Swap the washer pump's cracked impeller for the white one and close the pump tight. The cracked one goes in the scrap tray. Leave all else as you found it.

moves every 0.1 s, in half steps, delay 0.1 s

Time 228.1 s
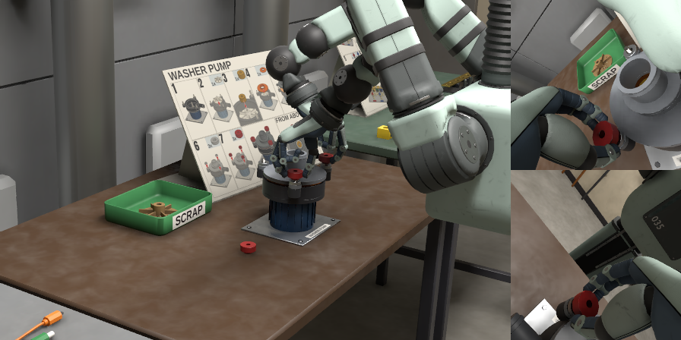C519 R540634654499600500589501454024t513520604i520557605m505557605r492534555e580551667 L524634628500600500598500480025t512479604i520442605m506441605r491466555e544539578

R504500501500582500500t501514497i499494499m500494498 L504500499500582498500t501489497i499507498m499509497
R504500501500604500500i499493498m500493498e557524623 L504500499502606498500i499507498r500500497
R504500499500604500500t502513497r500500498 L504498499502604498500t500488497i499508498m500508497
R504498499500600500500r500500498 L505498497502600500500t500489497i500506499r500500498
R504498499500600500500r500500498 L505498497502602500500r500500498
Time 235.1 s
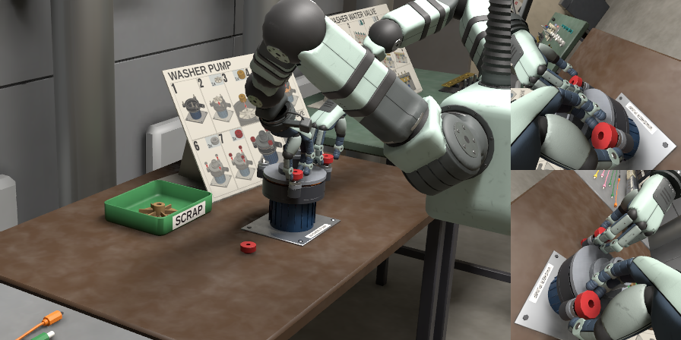C519 R540634654501600500441501419036t513515604i520564606m505564606r492534554e611562706 L524635627500600499466500406035t513485604i520436606m505437605r491466554e519555542

R500500500498382500500r500500501 L500498500500384500500
R500500500498390500500 L502498500500390502500
R502500500498396500500 L502498502500396502500e556436578
R504500499500400500500 L502498502500400500500e561444599
R502498498500402500500t500501500i500497499m500498499 L502500500500402500500t500499500i500502500m500501500e553462610
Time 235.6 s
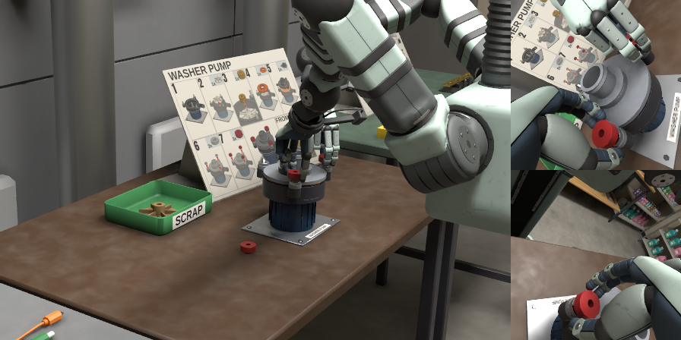C519 R540635654500600500535500406036t513515604i520564606m505564606r492534555e592557692 L524634627500600500559500419035t513485604i520436606m505437605r491466555e532542554

R501498496500398500500t500504500i500494499m500495499 L502500500498396500500t500495500i500506500m500504500
R501500496500394500500t500505500i500494500m500494500 L502500502500392500500m500505500e575482624
R502500498500418500500i500495500 L502498502500416502500t500495500i500507500m500505500
R502498498500462498500t500504500i500496500m500495500 L504498501500460502500t500496500i500507500m500505500
Rt500504500i500501500m500495500 Lt500499500i500502500m500505500
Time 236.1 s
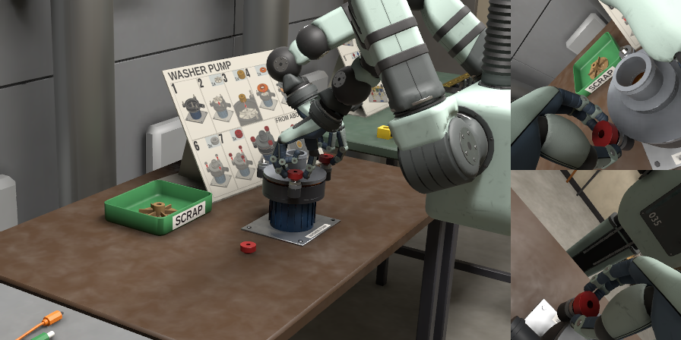C519 R540635653500600499589500454026t513519604i520558605m505558606r492534555e580552668 L524634628500600500598500479026t513480605i520443606m505442605r491466555e545538577

Rt499500500i500499500m500499500 Lt500497499i499504499m500502499
Rt500505499i500496499m500497499 Lt500492498i499506498m500504498r500500498
R502500498502528502500t500509497i499493498m500494497r500500497 L502500498502528498500t501486496i499508497m500505497
R502500500502572502500 L503500496502572498500m500506498r500500497
R502498500500598502500t501510498i499494499m500494498 L503498496502598498500t501486497i499508498m500507498
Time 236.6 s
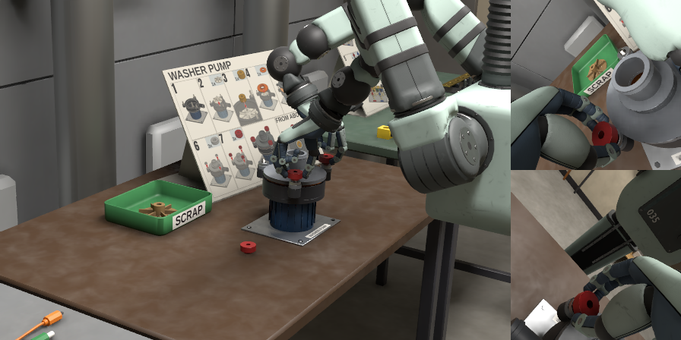C519 R540635654500600500576500435023t512521604i520556605m505557605r492534553e583553675 L524634628501600500591500458022t513478604i521444605m505443605r491466553e542538571

R502498500500602502500r500500498 L503498496502602500500i498509498r500500498
R504498501500600500500t502511498i499493499m499493498r500500498 L503498496502602500500r500500498
R504498501500600500500t502513497i499492498m499492497r500500498e576524583 L503498496502600500500r500500498e417580387
R504498501500602500500m499491497r500500498 L502498498502602500500
R504498499500606502500m500491497r500500498 L502498498502606500500r500499498
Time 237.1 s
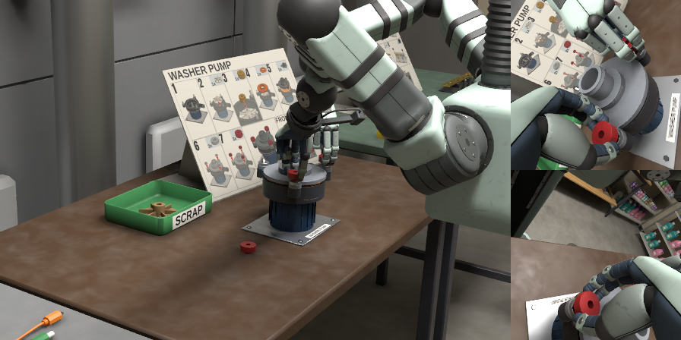C519 R540635654500600500495501400022t512522604i520556605m505557605r492534550e601559700 L524635627501600500523500403022t513478604i520444606m505443605r491466550e521554542

R504498499500616502500r500500498 L502498498502616500500
R504498501500622502500r500501498 L502498498502622500500
R504500501502624500500e535484498 L500498498502624500500r500499498
R504500501502618500500 L500498500502618500500
R504500501502608502500 L502498500502608500500
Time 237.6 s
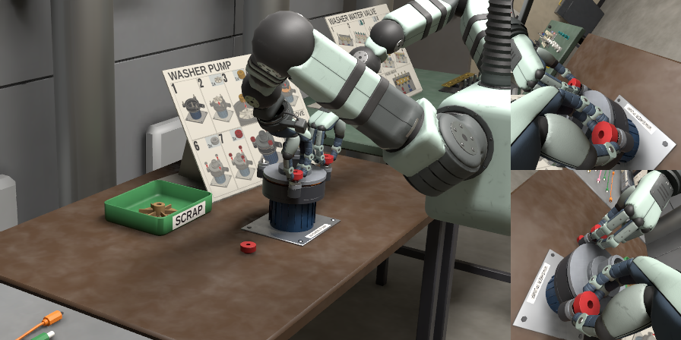C519 R540635654500600500410500456022t512522604i520556605m505557605r492535548e613557703 L524635627501600500426501433022t513478604i520444606m505443605r491464548e515560548

R504500501502602502500r500501499e455440428 L502498500502602500500
R504500501502598502500 L502500500502598500500
R504500501502598500500 L502500500500598500500
R504500499502604500500 L502498500500602502500
R502500498502610502500e430472357 L502500502502610502500
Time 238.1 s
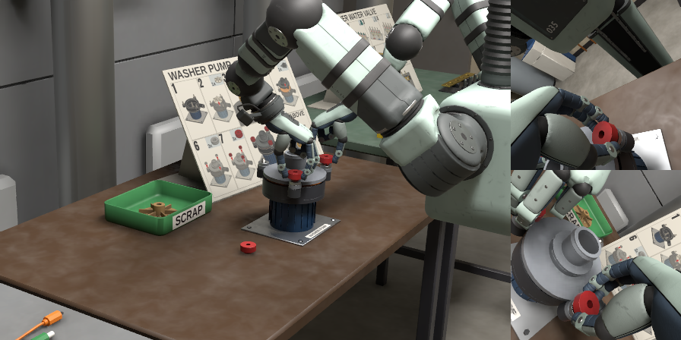C519 R540635653500600500410500545022t513522604i520556605m505557605r492536547e599541675 L524635627501600500402501519022t514478604i520444606m505443605r491464547e524553576

R504498499502594502500t501507498i499496499m500495498 L502498500502592500500t499493498i500505499m500504499
R504500499502552502500t500501500i500499500m500499500 L502498500500550500500t500499500i500501500m500501500
R502500498500494500500t500499500i500501500m500501500 L502500500500494502500t500501500i500499500m500499500
R504498501500436498500 L504500499500436502500e449510441
R504500501500400498500t500499500i500501500m500501500 L504500499500400500500t500501500i499499500m500499500
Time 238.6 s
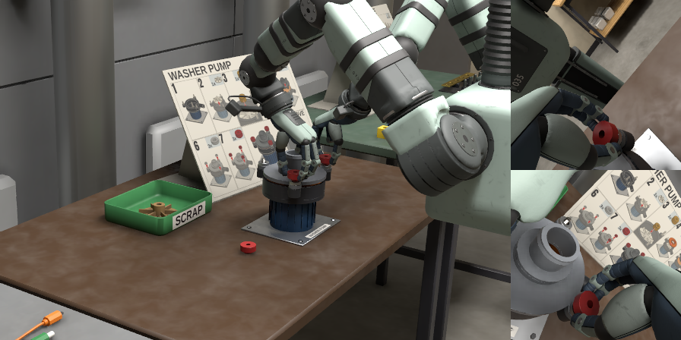C519 R540635653500600500423500564025t513520604i521558606m505558606r492536547e596540667 L524635628500600501408499540025t514480605i520443606m505442606r491464547e530551584

R504500501500394498500t500499500i500501500m500501500 L502498498498392498500t500501500m500499500
R504500499498398500500t500496500i500504500m500504500e564560646 L502498498498398500500t500504500i499495500m500495500
R504498499498402500500t499496500i499506500m500505500r500499504 L502498498498402500500t500506499i500492499m500494499r500501504
R504498501500402500500m500504499 L504496499500402500500t499504500i500494499m500496500
R502498498500398500500i499502500r500500505 L505498497500400500500t499501500i500498500m500499500r500501505
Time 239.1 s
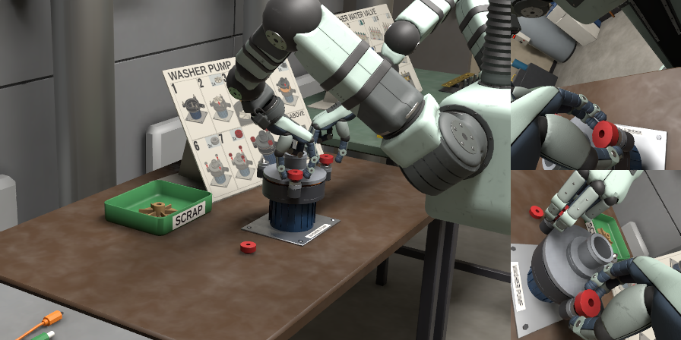C519 R540635654500600500403500477034t513516604i520564606m505563605r492535550e612554700 L524635628500600500413500450036t513485604i520436605m505436605r491465550e518555556

R500498498500388500500r500499505 L503498496500392500500i500501500r500501504
R500498500500380500500e484542526 L500498498500382500500r500501504e510506427
R500500500500378500500r500499503 L500498500500378500500
R500500500500380500500 L500500500498380500500e526476492
R502498500500388500500 L502498500498388500500
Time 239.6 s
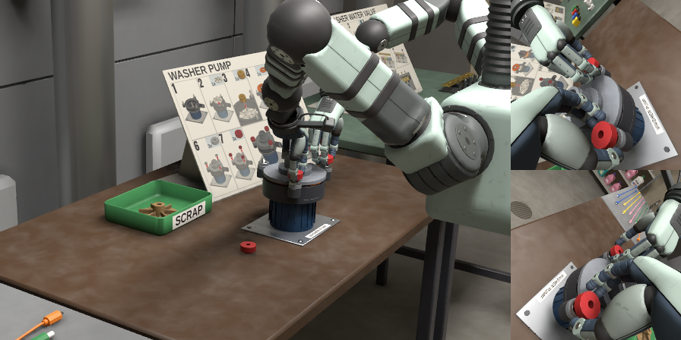C519 R540635654499600501473500404035t513516604i520564606m505564605r492534555e606562704 L524635627501600499501499400035t513484605i520437605m505437605r491466555e522553541

R502498500500396498500 L502498500500396500500
R502500498500398498500 L502498502500400502500e562436593
R502500498500402500500 L502500502500402502500e555452610
R502500498500400500500t500503500i500496500m500498501 L502500502500398500500t500497500i500503500m500503500e552470620
R500498498500394500500t500505500i500494500m500496501 L502500500500392500500t500495500i500505500m500505500e551486624
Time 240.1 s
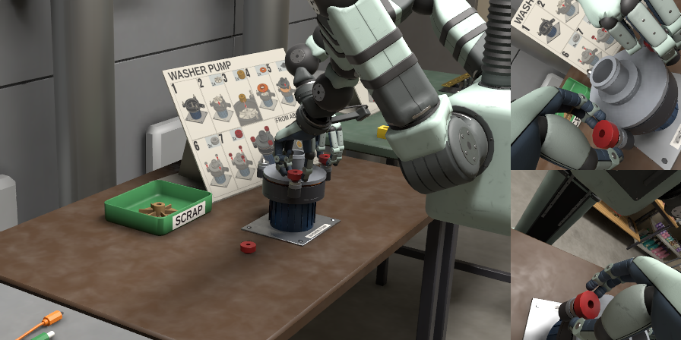C519 R540635654499600500560501420034t513516604i520563606m505564605r492534555e587555683 L524635628500600500579500439034t513484605i520437605m505437605r491466555e536540564

R501498496500404498500i500494500m500495500 L502498500500402500500i500505500m500505500
R501498496500444498500t500504500i500494500m500494500 L504498501500442500500t500495500i500505500m500505500
R502500498500494500500t500501500i500494500m500494500 L504498501500492500500t500496500i500505500m500505500
R504500501500552502500t500499500i500498500m500495500e522508562 L502500498500550500500t500495500i500501500m500501500
R504500501502592502500t500501499i500497499m500499499 L502500498500592498500t500496499i500503499m500503498
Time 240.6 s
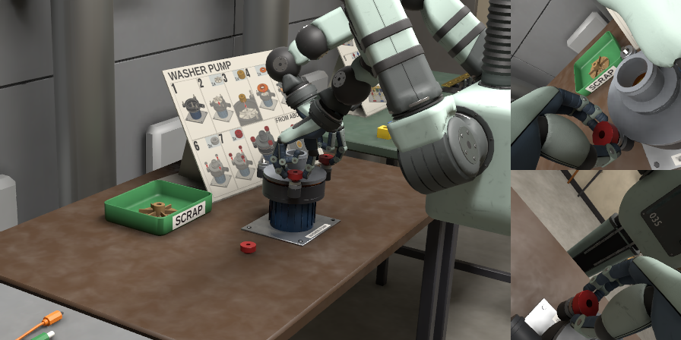C519 R540635654500600500581500441025t512519605i520556606m505557606r492534555e582552672 L524634628500600500594500465024t513479605i520443606m505442606r491466555e541539573

R502500500500604500500t501508499i500496499m500498499 L505500497502604498500t500491497i499505498m500505497r500500498e405544375
R500498500500602500500t501512497i499493498m500494497r500500498 L501498496504600501500t500487496i499508498m500508497
R500498498500600502500t501515497i499492498m500492497e574528595 L501498496502598500500t499490497i499506498r500500497
R502498498500600502500t501513497i498491497m499491497r500500497 L501498496502600502500t499492498i500505499m500506498
R502498500500604502500 L500498498502604500500t498491498m500506498r500500498
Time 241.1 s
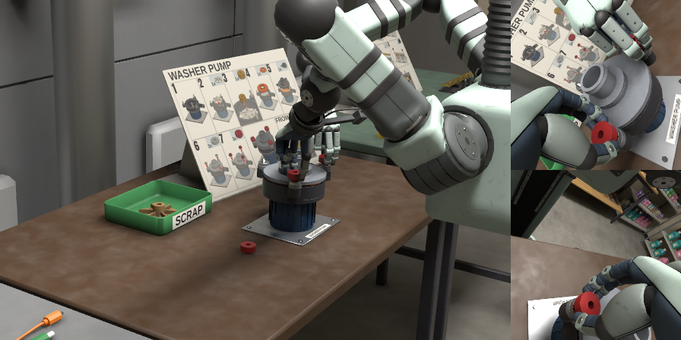C519 R540635654500600501502501400021t513522604i520555605m506557605r492534553e600557698 L524635628501600500529500404021t514477604i520444605m505442605r491466552e520554543

R502498500500610502500t501511497i499493498m499492498r500500498 L500498498502612500500t499489497i499506499m500507498r500500498
R500498500500620502500t501512497i499492498m500492497r500500498 L500498498502620500500t499488497r500500498
R502498500500622500500r500500498 L500498500502622500500r500500498
R502498500500620502500r500500498e519470483 L500498500502622500500t498489497i499506498m500508497r500499498
R502500502502612502500r500500498e492462464 L500498500502614500500r500499498
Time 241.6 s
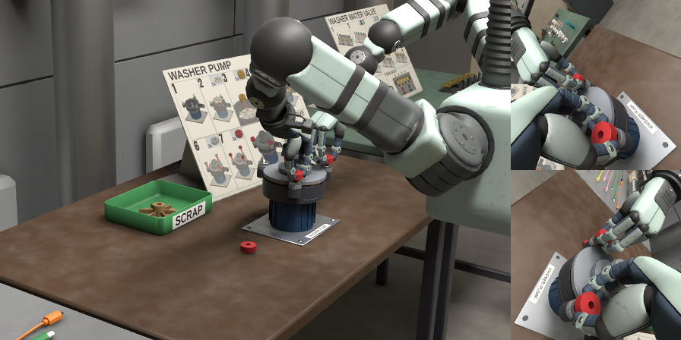C519 R540635654500600500414500449021t513522604i520555606m505557605r492534550e614555702 L524635627500600500432501427021t514477604i520444605m505442605r491466549e514562545

R504500503502604502500 L502498500500604500500
R504498503502600500500r500501498 L502498502500600500500
R504498503502598500500 L502498502500598500500r500499499
R504500503502600500500e428458379 L502498502500600502500
R504500503502608500500e420482380 L504498503500608502500
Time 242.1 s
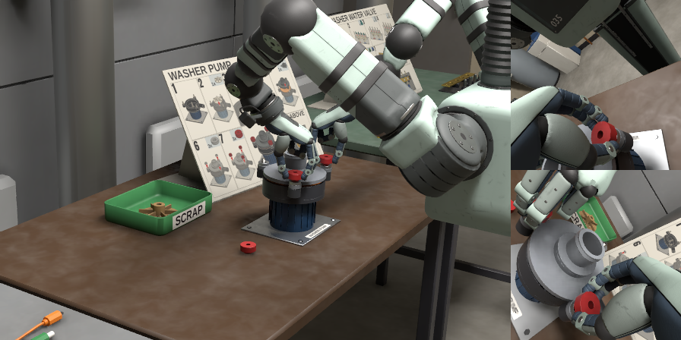C519 R540635653500600500404500528021t513522604i521555606m505557605r492535548e605543683 L524635627501600501400501501021t513477604i520444605m505443605r491465548e518556567

R504500501502608502500t500509498i499494498m500494498r500501499 L503498505500606502500t499492498i500504499m500505498
R504498501502570502500t500503500i500498500m500498500r500501500 L504498503500568500500t500497500i500501500m500501500
R504498501502514500500t499500500i500501500m500501500r500500501 L504498501500514502500t500501500i500499500m500499500
R506500503500452498500t500499500r500499501 L504498501498452502500e464508460
R506500503498408498500i500501500m500501500 L504498501498408500500i500499500m500499500
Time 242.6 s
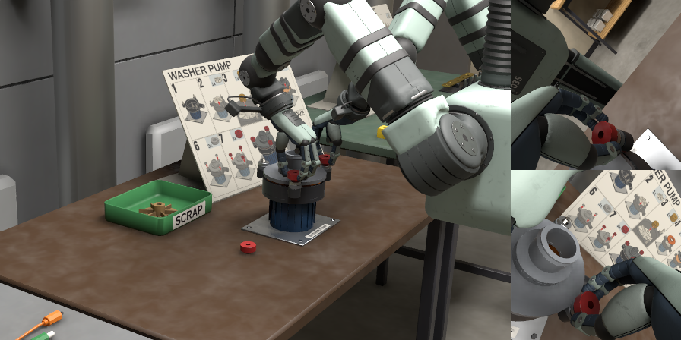C519 R540635653500600501427500568024t514520605i521556606m506558606r492535548e594540665 L524635628500600500411500545025t514479605i520443605m505441605r491464547e531551585

R504500501498394500500t500499500i500501500m500501500e563534648 L504498499500394500500t500501500i500499500m500499500
R504500499498396500500t499497500i500503500m500504500 L504498499500398500500t500503500i499496500m500497500
R504500499498400500500t499494499i499507499m500506499r500499502 L504498499498402500500t500505500i499495500m500495500r500501503
R504498499500400500500t499496500i499507499r500499504 L504498499498402500500t500505500m500497500r500501504
R502496498500400502500i499504499m500502500r500499505 L502498498500402500500t500503500i500498500r500501505
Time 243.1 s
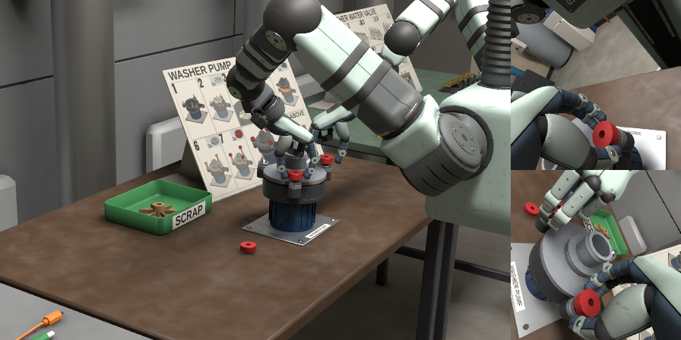C519 R540635654501600500402501482035t513516604i520563605m506564605r492534550e611553698 L524635628500600500411500455034t513484604i519438605m505437606r491465550e518555557

R500496498500392500500i499500500r500500505 L502498498500392500500r500501505
R500498500500382500500i500498500 L502498498500384500500
R500500500498376500500 L500498498500378500500e515494444
R502500500498378500500r500500501 L500498498498380500500r500500501
R500500500500386500500 L500498500500386500500
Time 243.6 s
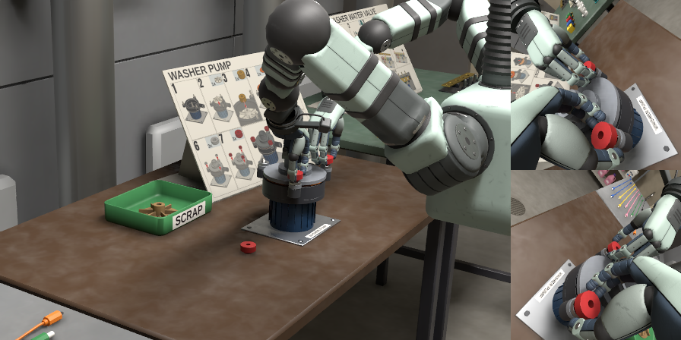C519 R540635654500600500467500406036t513515605i520563605m506564605r492534555e607561704 L524635627501600499494499400035t513485604i520437605m505437606r491466555e521554541

R502500500500394500500 L502498502500394500500e544444556
R502498498500398500500 L504498503500398500500r500500501
R502498498500402498500 L502500500498400500500e566444606
R502498498500402498500t500503500i500498500m500498500 L502500500498400502500t500498500i500502500m500503500e559464615
R503500496500398500500t500506500i500495500m500495500 L502498502500396500500t500495500i500505500m500506500
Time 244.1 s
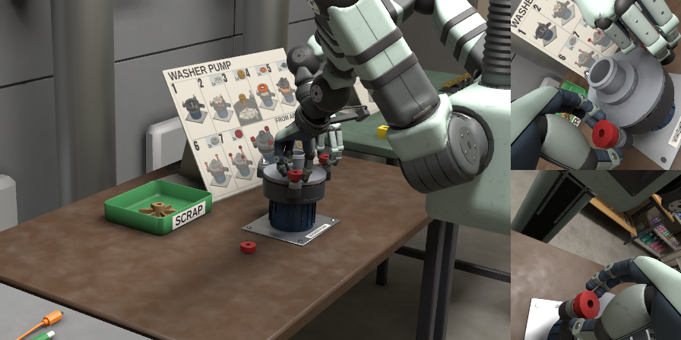C519 R540635654500600500556500417035t513516605i520563605m506563605r492534555e587555685 L524635627501600499576499436035t513485604i520438605m505437606r491466556e536540562

R501500496500398500500m500495500 L502498502500396500500
R500498498500430500500t500505500i500495500m500495500 L502498500500428502500t500495500i500505500m500506500
R502498498t499500500i500495500m500495500 Lt499496500i500505500
R502500498500496500500i500495500m500495500 L502500498500494500500t499496500i501500500m500501499
R502500498t500505499i499499500m500498499 Lt500498500i500501500m500503499
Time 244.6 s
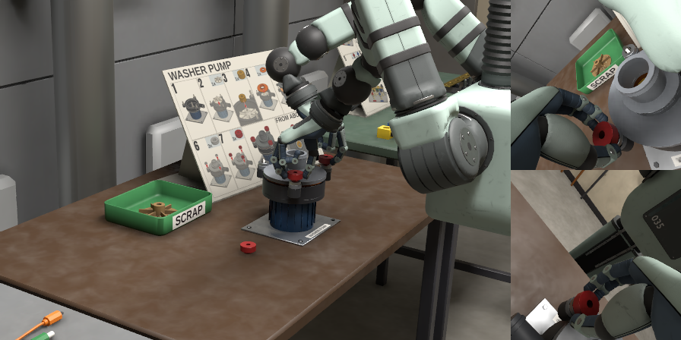C519 R540635654500600500589500454025t513519605i520557606m506557606r492534555e580551667 L524634628500600500598500481025t513480605i520443606m505442606r491466556e547538578

R502500498502500500500t501512497i499497499m500497498r500500498 Lt501493498i499504499m500506498r500500499
R500500500t502518495i499495498m500495497 Lt501488497i499508498m500509497r500500497
Rt502516496r500500497 Lt501487496m500510496
R502498498500506500500i499493498m499493498 L502498498500506500500t501486496i499508498m499510497
R504498499500540500500i499492498r500500498 L502498498500540500500r500500498e462504459
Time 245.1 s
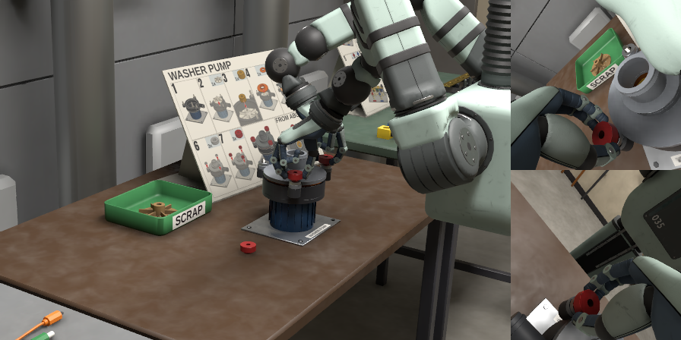C519 R539635654500600500588500453022t513522604i520557605m506557605r492534552e580551667 L524635628501600500598499479023t513478604i520444605m506442606r491466553e547538578

R504498501500582500500r500500498 L503500496502582500500r500500498
R504498501500602500500m500494498r500500498 L503500496502602500500m500509497r500500498
R504498501500602500500e568524608 L505498497502602500500r500500498
R504498499500600502500r500500498 L503498496502600500500
R504498499500600502500 L503498496502600500500r500499498
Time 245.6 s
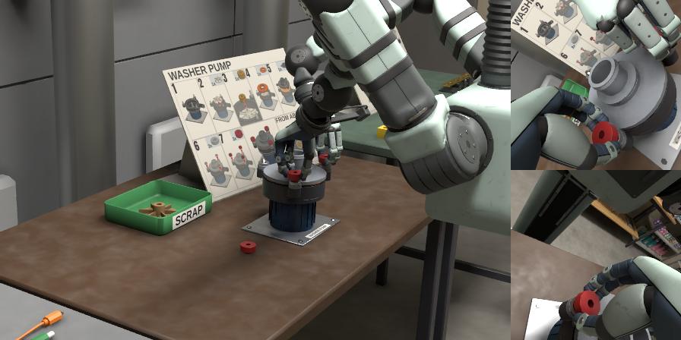C519 R540635654500600500526500403022t512522604i520557605m505557605r492534550e594557693 L524635628500600500552500414022t515478604i520444605m505443606r491466550e527547551

R504498499500602502500 L503498496502604500500
R504498499500608500500r500501498 L503498496502610500500
R504498499500618500500e569510537 L503498496502618500500t498487497r500499498
R504498499500622500500 L502498498502622498500
R504498499502622502500 L500498498500624498500
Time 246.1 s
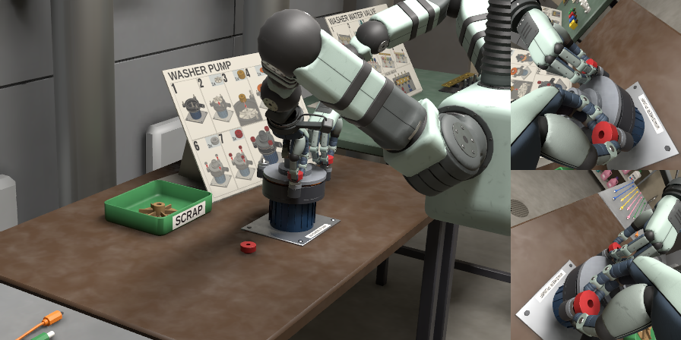C519 R540635654501600500431500428022t512522604i520557605m505557605r492535547e613559705 L524635627500600500454500411022t514478604i520444605m505443606r491465548e516560541

R504498499502614502500t504514496r500501499 L500498498502616500500e489498583
R504498499502604502500 L500498498502604500500
R502498498502600500500 L500498498502600500500
R502498498502598500500e440434385 L502500500500598500500
R502498498502598500500 L502500500500598500500
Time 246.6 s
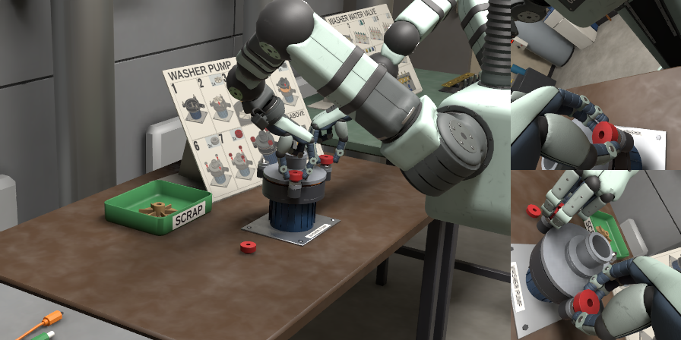C519 R540635654500600500401501515022t513522604i520557605m505557605r492536546e606544686 L524635627500600500401500487022t514478604i520444605m505443606r491464547e518556566

R500500498502606502500e423472374 L502500500502606500500t497488496i499506498m500508497r500499500
R500500498502614502500t502512497i499493498m500494498 L502500500502612500500t498489497i499505499m500507498
R500498498502584502500t500505499i499497499m500498499e445504416 L502498502500582500500t499495499i500502500m500503499r500500499
R500498498502534500500t500501500i500501500m500501500 L502498500t501500500i500499500m500499500r500501500
R502498500500470500500t501500500 L502500500500470502500
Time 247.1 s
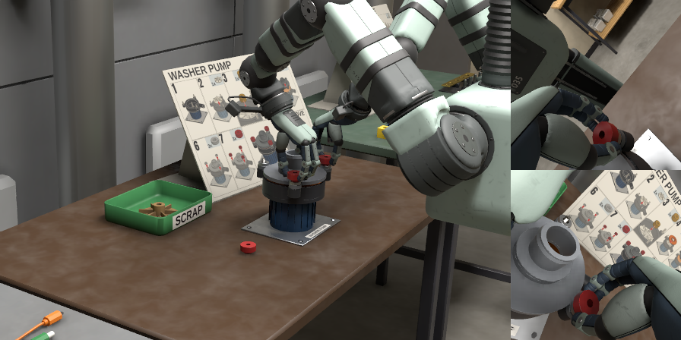C519 R540635653500600500436500577023t513521604i520557605m505557605r492536546e593540662 L524635628501600500418500557023t514479604i520444606m505443606r491464547e533551588

R502498500500418498500t501500500i500501500m500501500 L502500498500416502500t499501500i500499500m500499500e436512419
R504500501500394498500t500500499i500501500m500501500 L502498498500394500500m500499500
R504500499498396500500t499498500i500502500m500503500 L504498499500396498500t500502500i500498500m500498500
R504500501498400500500t499494500i500505500m500505500r500499502 L504498499498398500500t500506500i499494500m500494500r500500502
R504498501500402500500i500504500r500499504 L504498499498402500500t500506500m500496499r500501504
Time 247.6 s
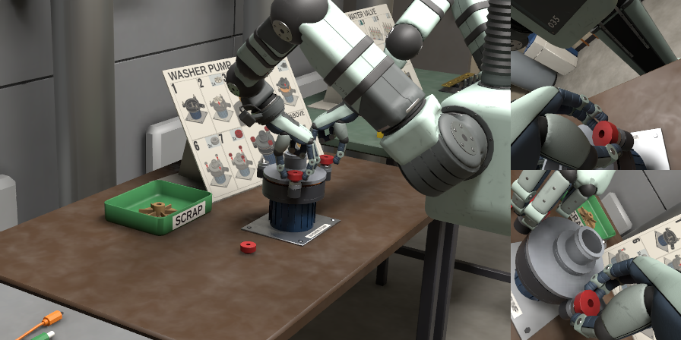C519 R540635654500600500401500513028t513520604i520560605m505560605r492536546e604545685 L524635628500600501401500485028t514481605i520441606m505440606r491465547e522553570

R502498498500402500500t500497500m500502500r500498507 L502498498500404500500t499504500i500496500r500500505
R502498498498394500500t500499500r500499506e528568567 L503498496500396500500t499501500i500499500r500501505e493512408
R500498500500384500500r500499505 L503498496500386500500t499499500r500501504
R500498500500378500500 L500498498500380500500r500501503e510502435
R500500500500378500500 L500498500500378500500
